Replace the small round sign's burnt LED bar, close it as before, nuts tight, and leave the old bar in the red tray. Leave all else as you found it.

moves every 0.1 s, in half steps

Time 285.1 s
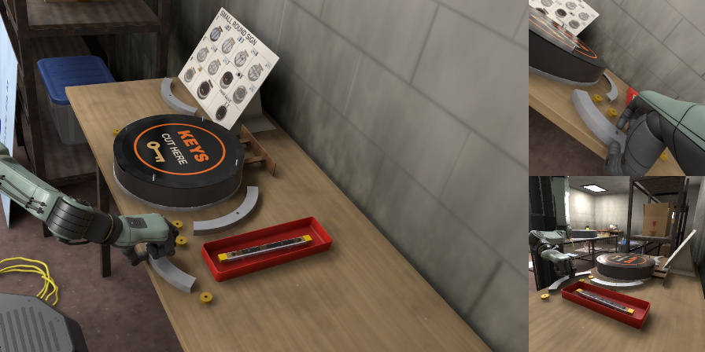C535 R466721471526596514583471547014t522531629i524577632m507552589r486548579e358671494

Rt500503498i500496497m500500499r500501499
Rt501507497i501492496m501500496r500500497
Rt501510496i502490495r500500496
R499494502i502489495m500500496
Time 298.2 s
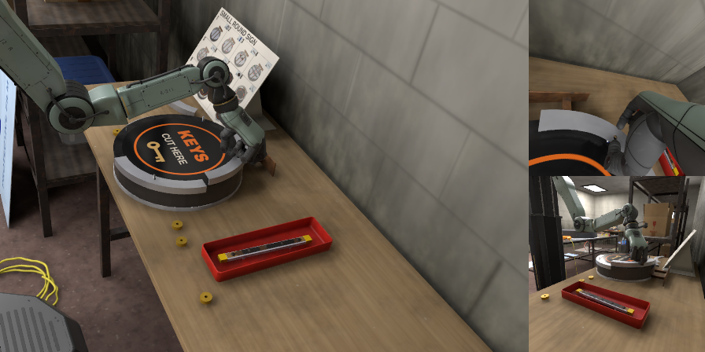C535 R509700546489599502595511472013t522533630i523577631m508554577r486551568e408656514

R500500500500500500500
R500500500
hold
R499504502
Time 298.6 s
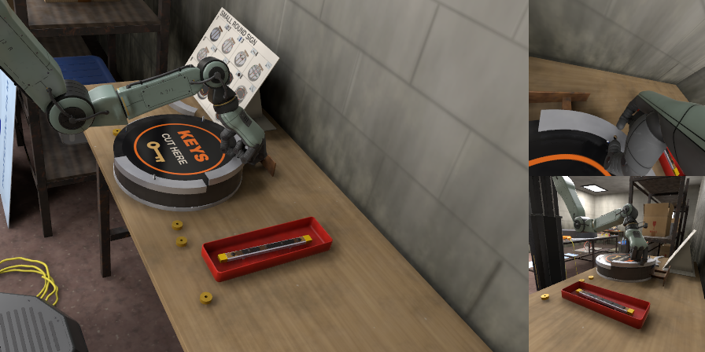C535 R509700546489599502595511472013t522533630i523577631m508554577r486551568e408656514

R497510501
R497514501
R499516502
R499516502
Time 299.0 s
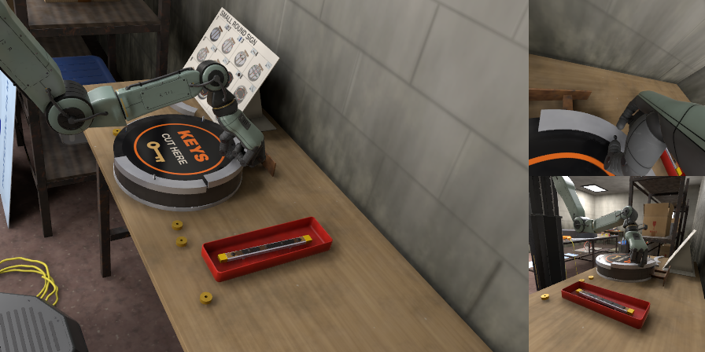C535 R508703546489599502595512472013t522533630i523577631m508554577r486551568e408657514

R500516500
R501510498
hold
R500500500
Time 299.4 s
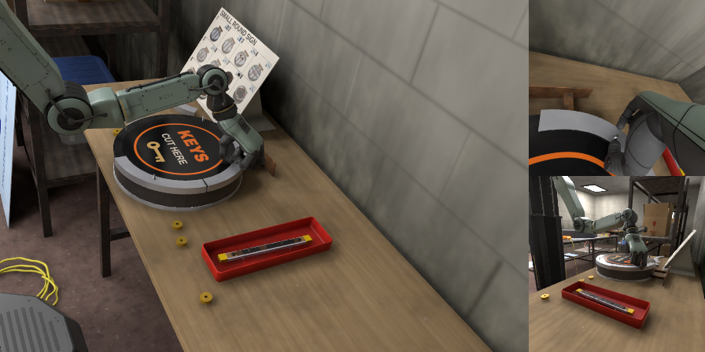C535 R509705546489599502595512472013t522533630i523577631m508554577r486551568e407657514

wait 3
Rt500506498i501494498
Rt501500500i500499500
R500498500t500499500i500501500
hold
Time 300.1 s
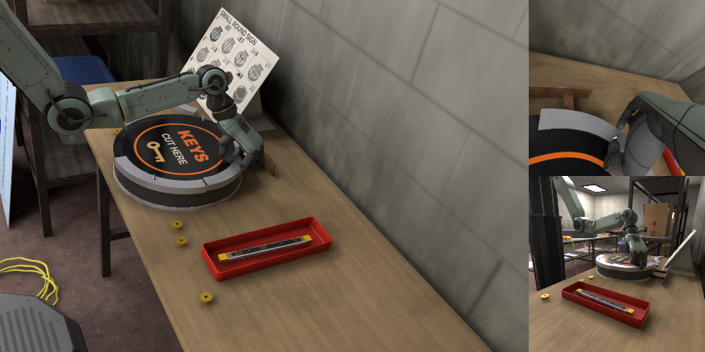C535 R509705546489599502595511472014t523532630i523577631m508554577r486551568e407657514

Rt500498500i500502500
Rt500498500i500502500
Rt500494501i499505500m500500501r500500501
Rt500492500i499509499m500499506r500498505
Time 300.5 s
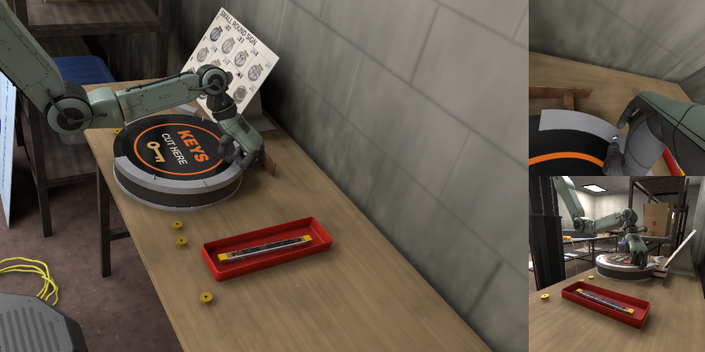C535 R509705546489599502595511472021t523528630i523581631m508554578r486551569e407657514

Rt499494499i499508499m500498509r500499506
Rt499498498m500499509r500499507
Rm500500506r500499506
Rr500499505
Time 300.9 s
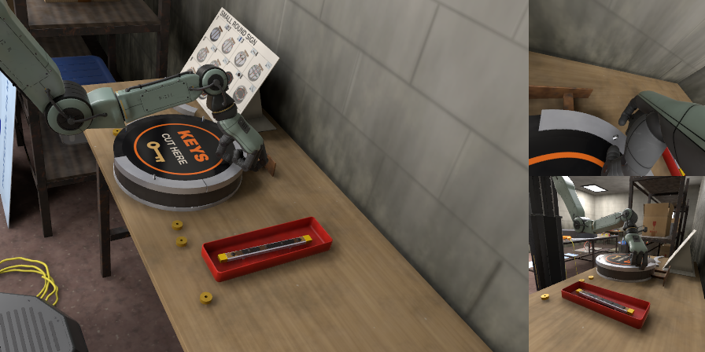C535 R509705546489599502595511472027t522524629i522588631m508552588r486549577e407657514

Rt500501500m500500502
hold
R500490500
R500474500
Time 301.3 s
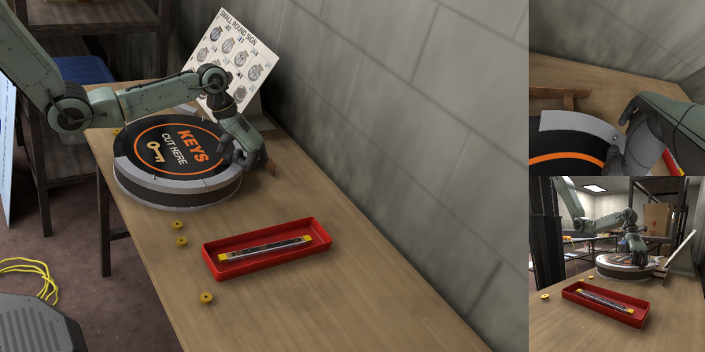C535 R509704546489599502595511472026t522525629i522588631m508552589r486548579e407657514

R496454507500494500500
R486432517500486500500
R473436533500474500500
R461466551499460502500
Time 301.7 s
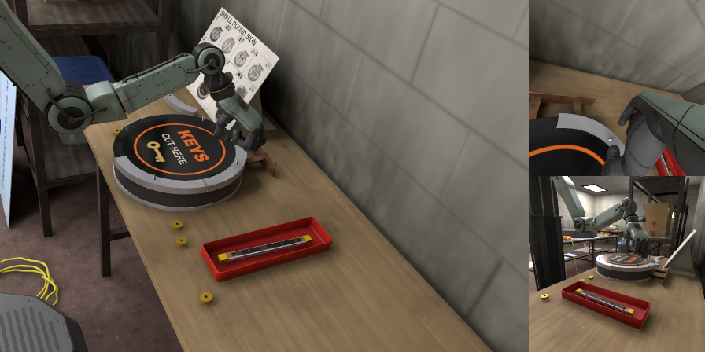C535 R505691551489599501599511487026t522525629i522588631m508552589r486548579e407657515

R453492562499450502500
R454500565502448501500
R452500564502448501500
R450500563502448501500
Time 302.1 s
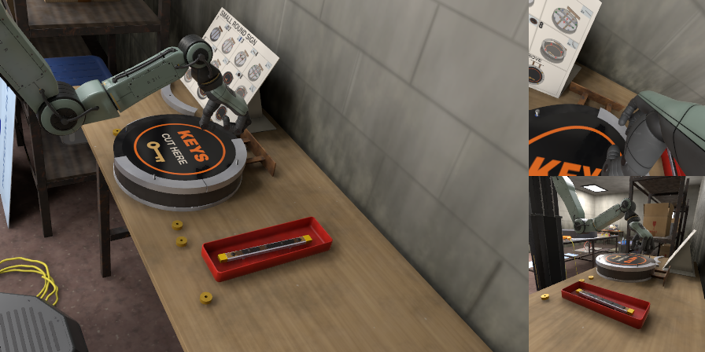C535 R494691565489599496596511525026t522525629i522588631m508552589r486548579e402659516

R452500564502448501500
R452500564501448503500
R452502564501448503500
R452502564502448501500
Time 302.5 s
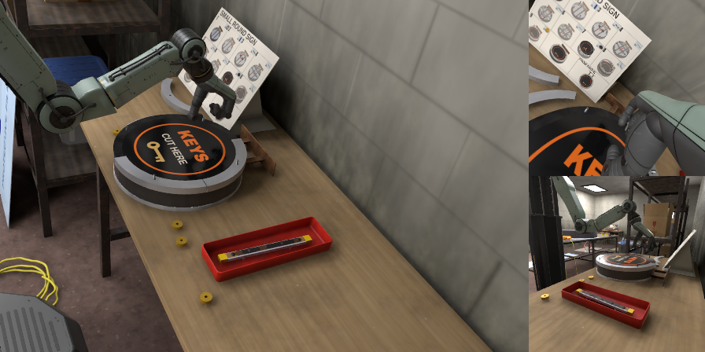C535 R483691579491599492578512561026t522525629i522588631m508552589r486548579e400659518

R452500564502448501500
R450500563502448501500
R450500563502448501500
R452500564502448501500
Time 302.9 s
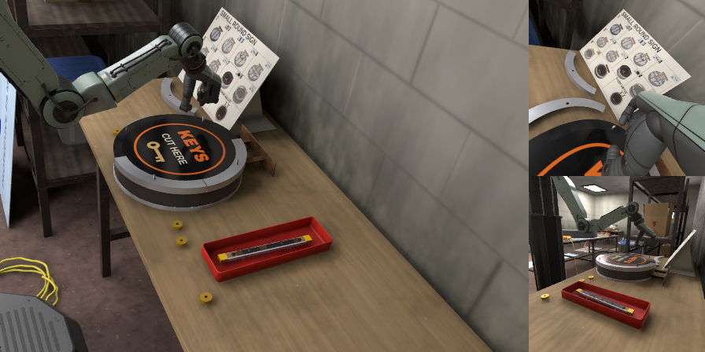C535 R473691593495599489548512587026t522525629i522588631m508552589r486548579e400658521

R452500564501448503500
R450500563501450503500
R452502564502450501500
R453508562502448501500
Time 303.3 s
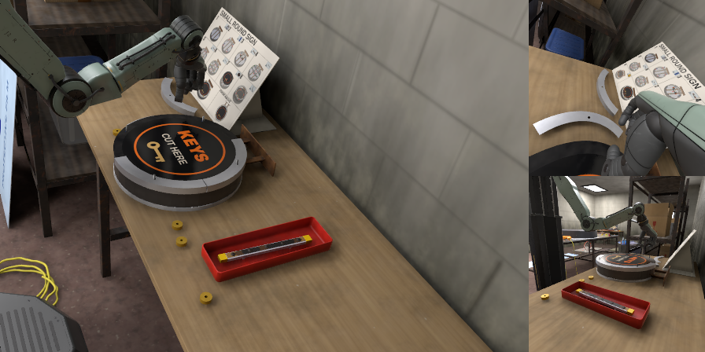C535 R462691607499599488511512599026t522525629i522588631m508552589r486548579e402655528

R451518561502448501500
R451534561502450501500
R459558554502456501500
R468580541502468501500
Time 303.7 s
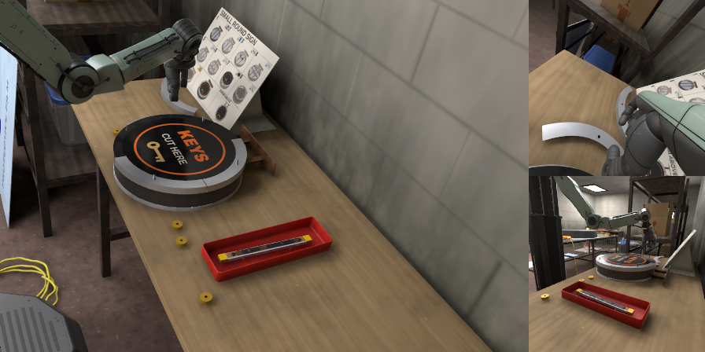C535 R452701620503599488476512596026t522525629i522588631m508552589r486548579e404650536

R480582523502480501500
R492566509
R500542500
R501518498
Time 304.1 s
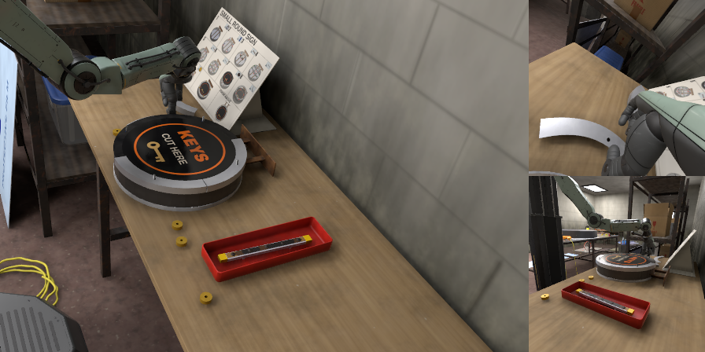C535 R451714622503599489470512595026t522525629i522588631m508552589r486548579e404649539

R500504500500500500500
R500500500
hold
R500506500501498498500
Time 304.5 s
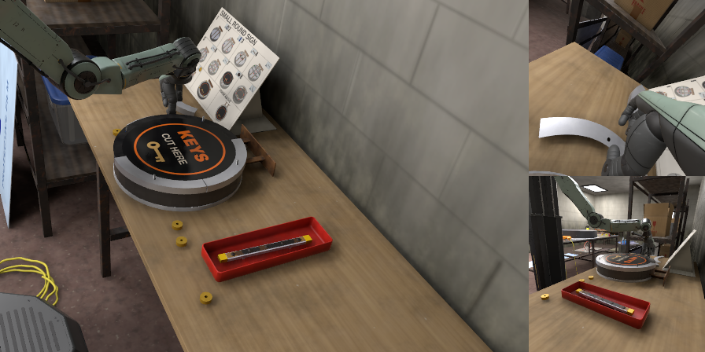C535 R451714622503599488470512595026t522525629i522588631m508552589r486548579e404648539

R497520501501496498500
R497530501500496500500
R499534502
R500526500
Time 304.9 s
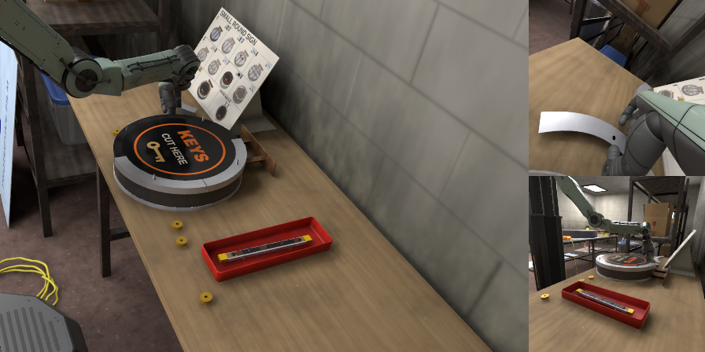C535 R450720622504599488467512594026t522525629i522588631m508552589r486548579e405648540

R500512500
hold
hold
hold
Rt500504500i500496500
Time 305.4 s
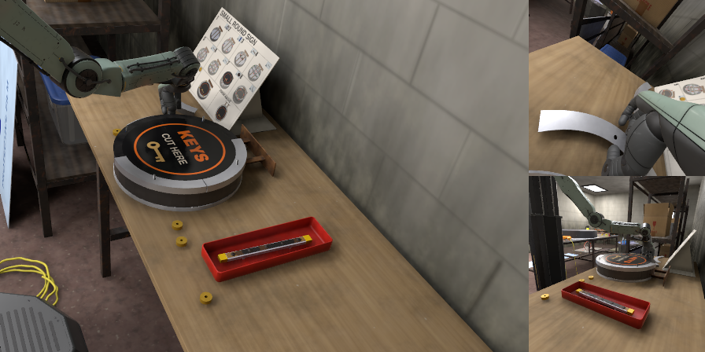C535 R450721622504599489467512594026t522525629i522588631m508552589r486548579e405648540

Rt501505500i501495500
Ri501495500
Rt500503500i500495500
Ri500495500
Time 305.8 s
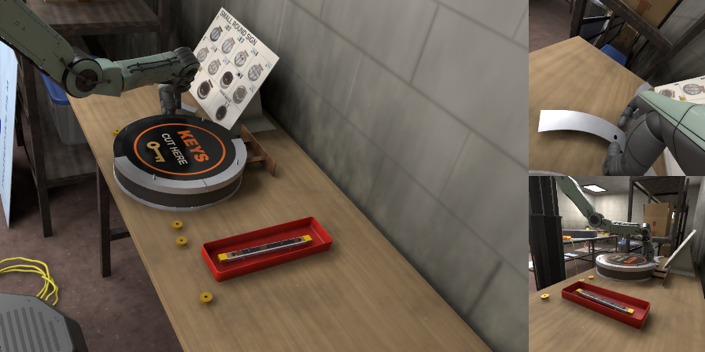C535 R450721622504599489467512594018t522530629i523582631m508552589r486548579e405648540

Rt500502500i501495500
Rt500503500i501495500
Rt500503500i501495500
Rt500501499i500498499
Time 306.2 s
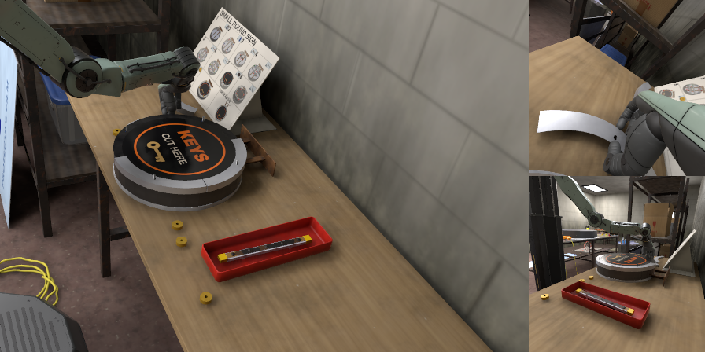C535 R450721622504599489467512594013t522532629i524576631m508552589r486548579e405648540

Rt500504498i500496497m500500497r500500498
Rt501509496i501492496m500499496r500500496
Ri502491496m500500496
R500496500t501510496i502489496m500500496r500500497
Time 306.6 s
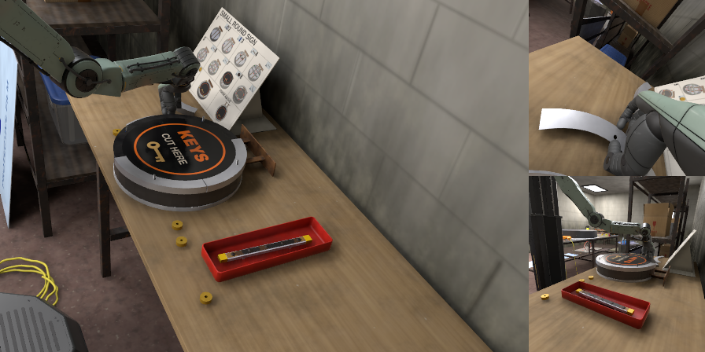C535 R450721622504599489467512594012t523533629i523577630m508552586r486549576e405648540

R500486500m500500496r500500497
R499470497i502488495m500500496r500500497
R499452497m500500496r500501497
R501448498m500500496r500501497
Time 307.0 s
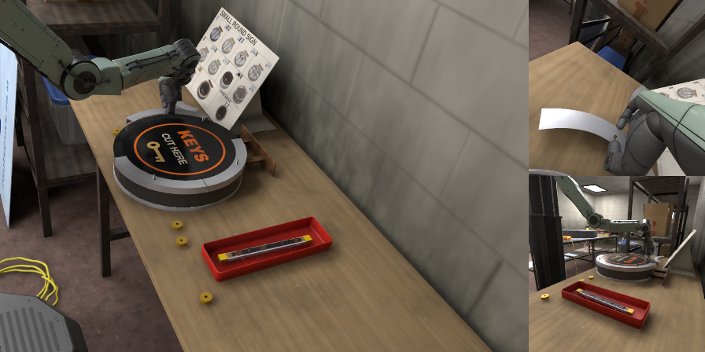C535 R450713622504599489467512594012t523533630i524576631m508552580r486549572e404649539

R500458500
R500476500t500510495m500501498r500501497
R500490500
hold
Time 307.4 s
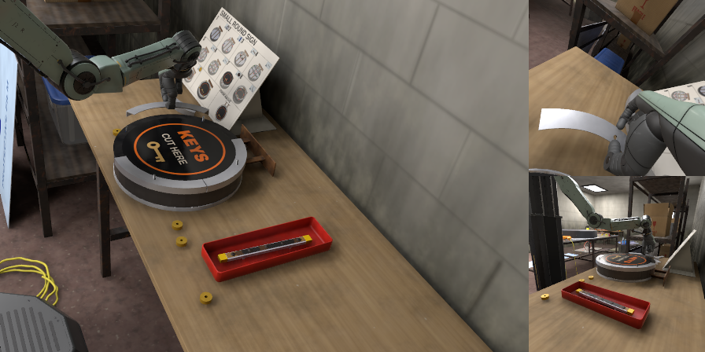C535 R450709622504599489467512594013t523533629i524577631m508553577r486551568e404649539

Rm500501499r500502499
hold
R500492500
R500478500
R510460492500506500500
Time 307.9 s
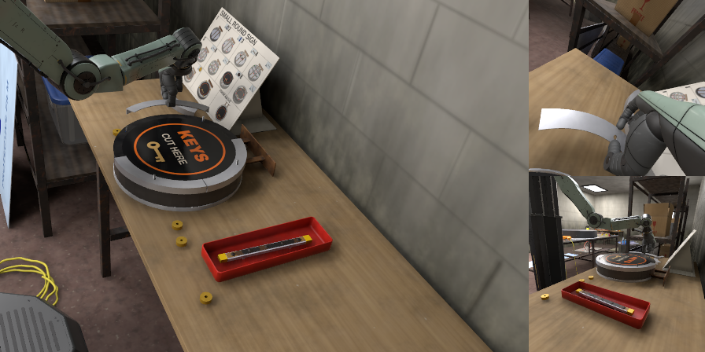C535 R450707622504599489467512594013t523533629i524577631m508554576r486552567e404649539

R527440482500514500500
R546444468500524500500
R565464454500536500500
R577486446499542502500
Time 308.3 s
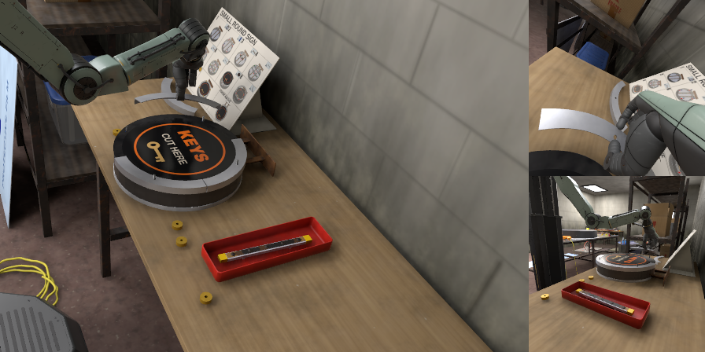C535 R462696613501599489489511599013t523533629i524577631m508554576r486552567e406650535

R581496444500544500500
R580500445500544500500
R577502446500544500500
R562510458498534499500
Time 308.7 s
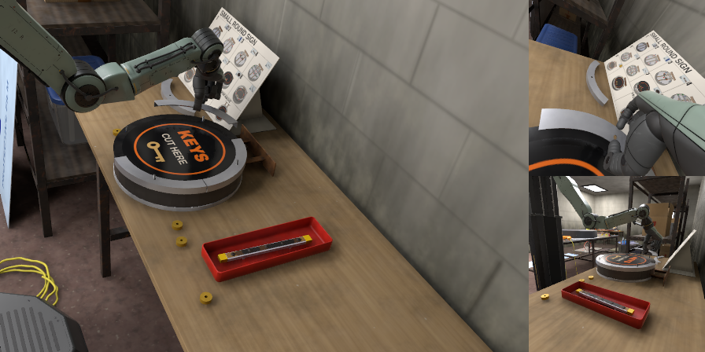C535 R477696603497599489519511598013t523533629i524577631m508554576r486552567e410650529

R533524476498518499500
R510526492
R500514500
hold
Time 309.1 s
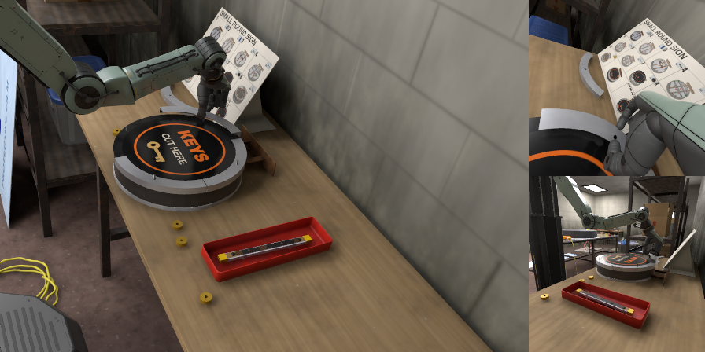C535 R482700600496599489526512596013t523533629i524577631m508554576r486552567e411651527

hold
hold
R498504503
R497508505
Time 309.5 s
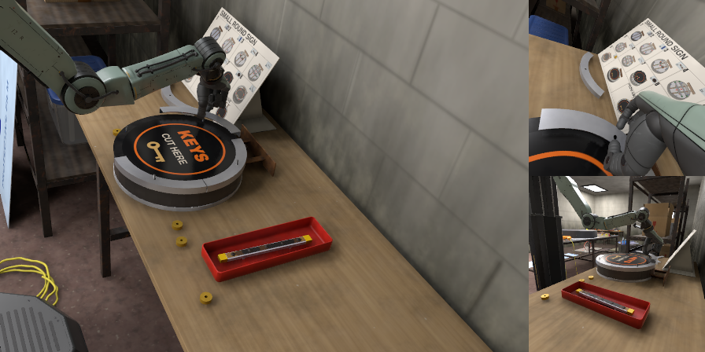C535 R482700600497599489526512596013t523533629i524577631m508554576r486552567e410651527

R498512503
R500516500
R500518500
R500516500
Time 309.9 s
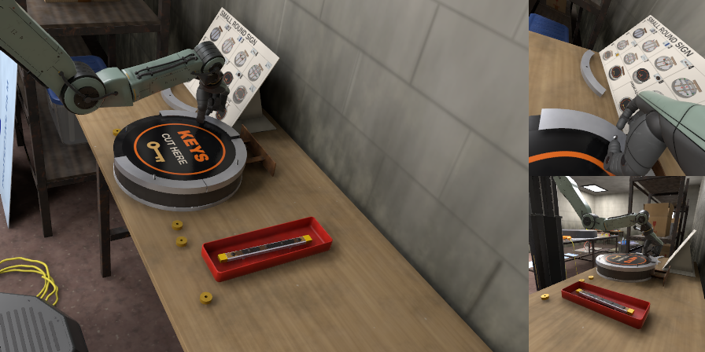C535 R481704600497599489526512596013t523533629i524577631m508554576r486552567e410651527

R500510500
R500504500501502498500
hold
R498498499500500500500
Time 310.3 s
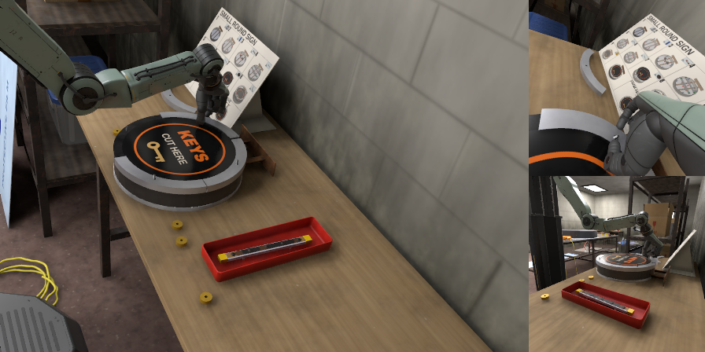C535 R481705600497599489527511596013t523533629i524577631m508554576r486552567e409651527

hold
Rt499508496i501491496
Rt500503499i501497499
Rt500499500i501500500
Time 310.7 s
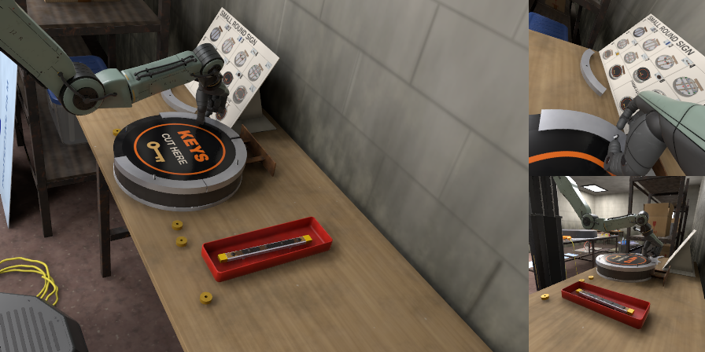C535 R481705600497599489527512596013t523533630i524577631m508554576r486552567e410651527

Ri500501500
Rt500499500
Rt500498500i499502500
Rt500496500i499503500
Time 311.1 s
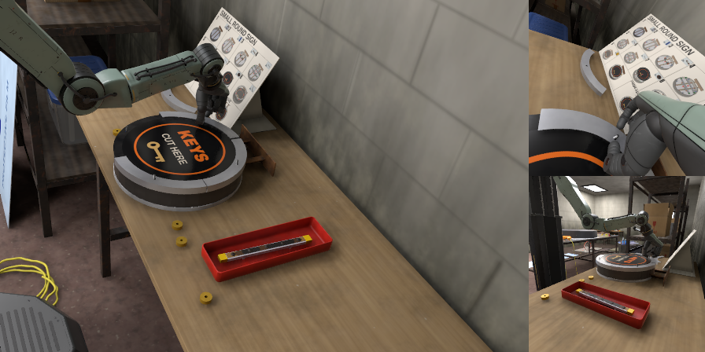C535 R481705600497599489527512596016t523531630i523578631m508554576r486552567e410651527

Rt500492500i499508500m500499504r500498503
Rt500492499i499509499m500499508r500497507
Rt499496499m500498509r500497508
Rt500500499m500500507r500499507
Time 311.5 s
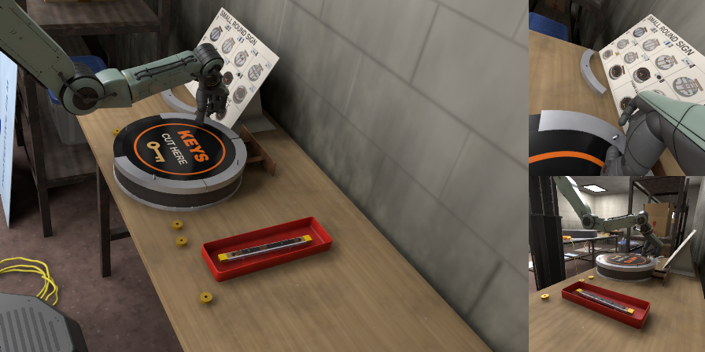C535 R481705600497599489527512596028t522523629i522588630m508552585r486549575e410651527

Rt500502500m500500505r500499505
Rt500501500r500500503
hold
R500498500m500500501r500500501
R500486500
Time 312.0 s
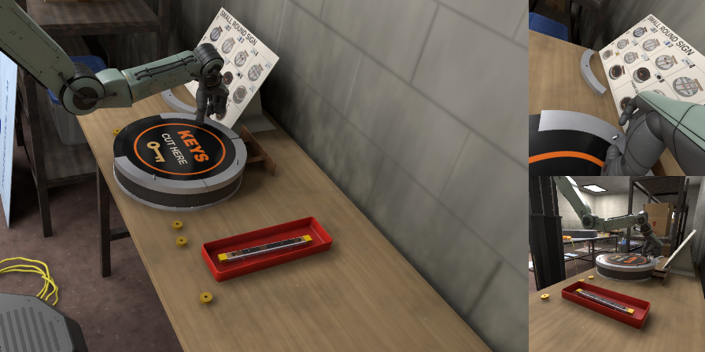C535 R481705600497599489527512596027t522524629i522588630m508552589r486549579e410651527

R499470502
R496448507501502498500
R488436518504508498500
R473462544508518496500
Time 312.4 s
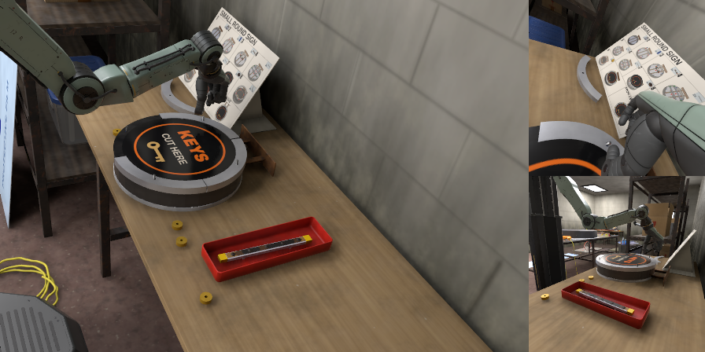C535 R481697602498599490528510595027t522524629i522588630m508552589r487548580e409651528

R457502567510526492500
R449524579512530489500
R449528579513530487500
R450528577515530488500
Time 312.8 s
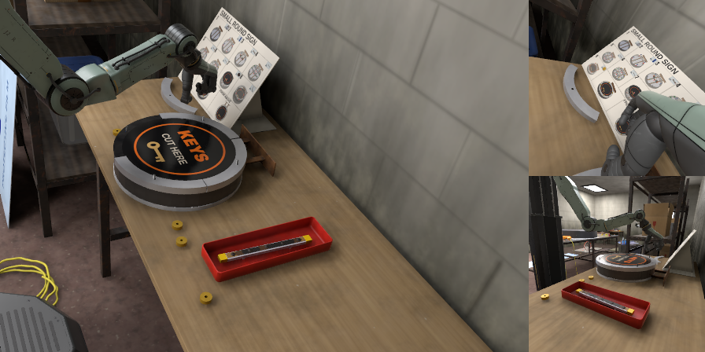C535 R470697619504600499549499587027t522524629i522588630m508552589r487548580e398656530

R450528577515530488500
R447530578515530488500
R449532579515530488500
R450530577513530487500
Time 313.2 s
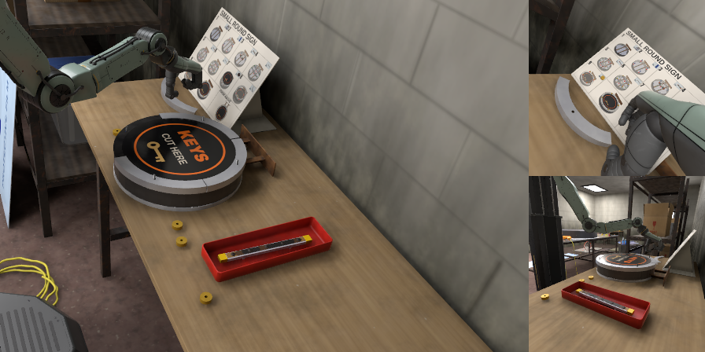C535 R460704636512599508568486572027t522524629i522588630m508552589r487548580e388657535

R453526574512528489500
R456524569512526489500
R459526564512524489500
R464526553510520492500
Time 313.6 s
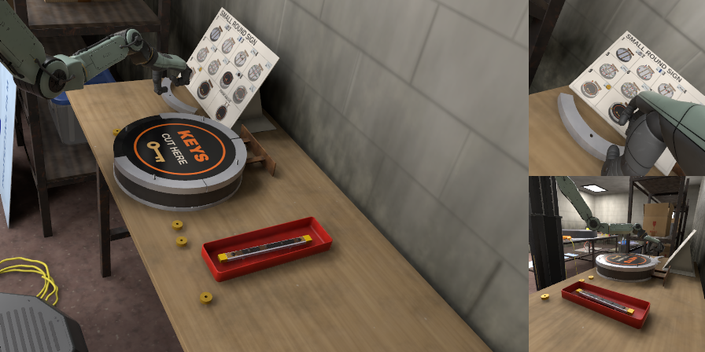C535 R451709651522597513579474556027t522524629i522588630m508552589r487548580e383654545

R477528535506514494500
R488524518504506498500
R496514507503502499500
R500502500
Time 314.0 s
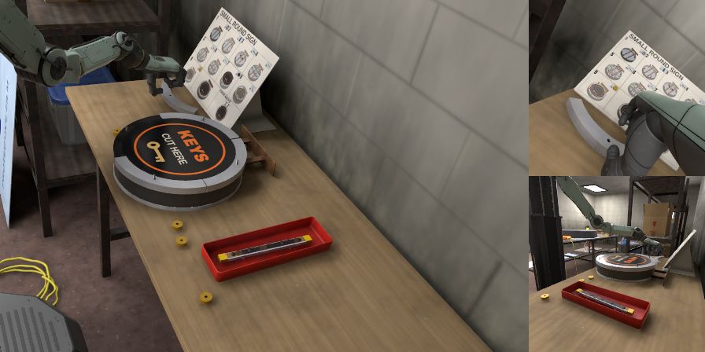C535 R447714657526596514582471549027t522524629i522588630m508552589r487548580e381650550

hold
hold
R502514501500498500500
R502528501500496500500
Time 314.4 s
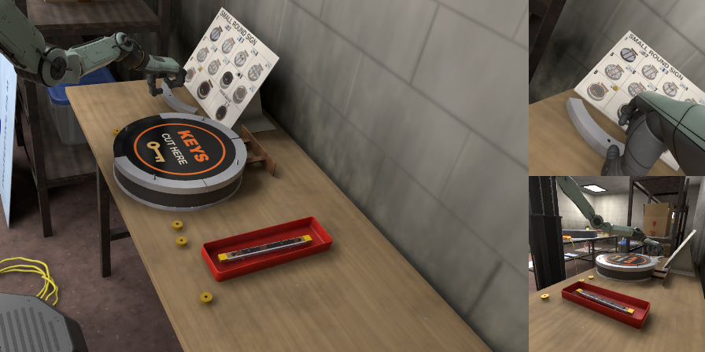C535 R447715657526596515582470550027t522524629i522588630m508552589r487548580e382650551

R502534501
R500532500
R500520500
hold
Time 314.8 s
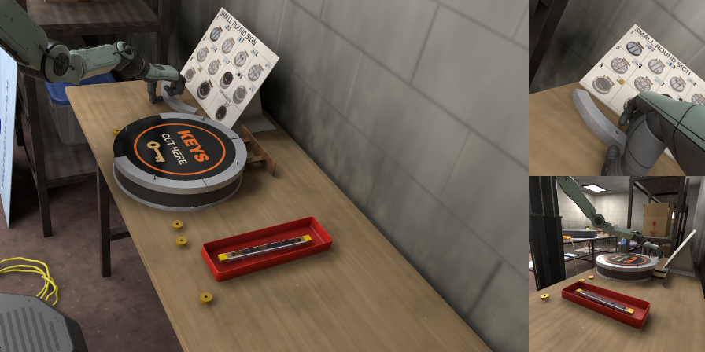C535 R447721657525596515581471551027t522524629i522588630m508552589r487548580e383648553

R500498500
hold
Rt500502500i500498500
Rt500505500i501495500
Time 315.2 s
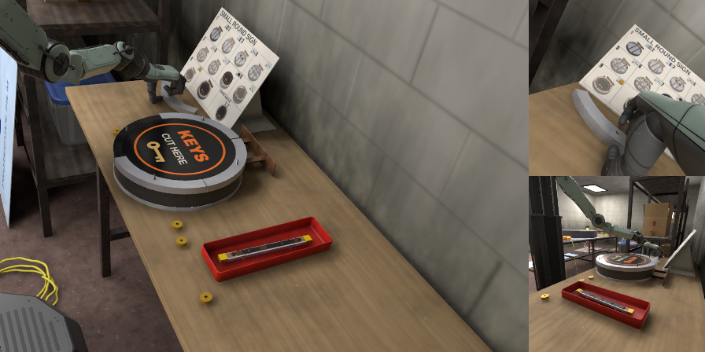C535 R447721657525596515581470551026t522525629i522588630m508552589r487548580e383648553

Rt500505500
Rt500504500i501495500
Ri500495500
Rt500502500i500495500
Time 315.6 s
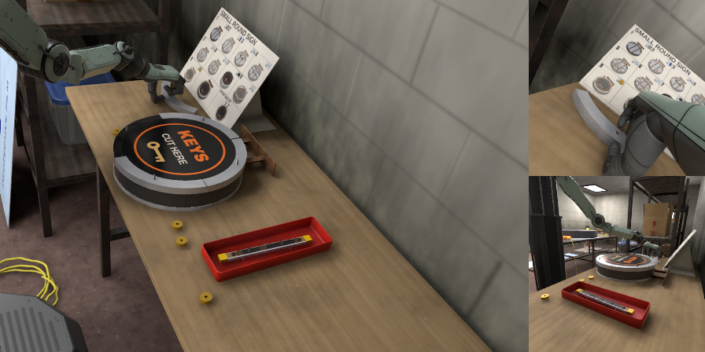C535 R447721657525596515581470551018t522530629i523582630m508552589r487548580e383648553

Rt500502500i500495500
Rt500503500i501495500
Rt500500499i500499499
Rt500504498i501495497m500500498r500500498
Rt501508497i502492496m500499496r500500496
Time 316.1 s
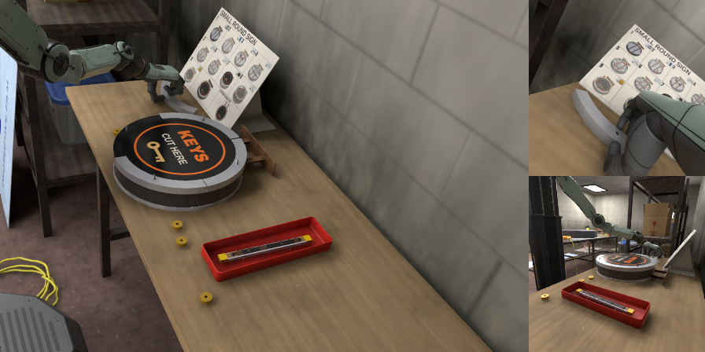C535 R447721657525596515581470551015t522531629i523578630m508552589r487548579e383648553

Rt501509497i502490496
Rt501510496i502488495m500500496r500500496
R500490500m500500496r500500497
R501478498m500500496r500500497
